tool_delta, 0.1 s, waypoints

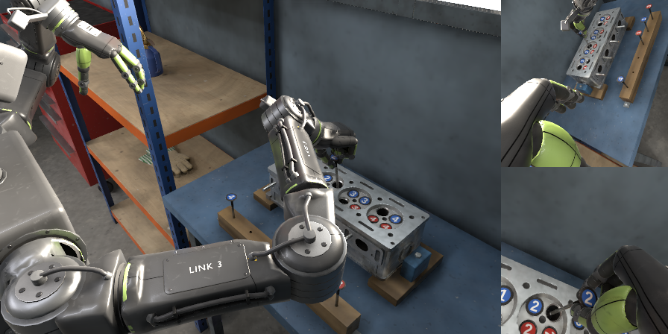R 156 530 712, 18 98 12, 86 -22 47, 0, tips 16 38 124, 16 59 125, 7 45 64, -10 42 57, -22 41 52. L -316 346 763, 0 100 -1, -100 0 3, 96, tips 15 12 123, 21 -106 124, 4 -106 125, -13 -107 122, -28 -104 102. Base. Camera 718, -4 60 80, 100 6 0

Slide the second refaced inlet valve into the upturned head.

R501499515502500500501t501507498i501494498m500500500r501499500l501499501 L499500500500500499500 B500500500
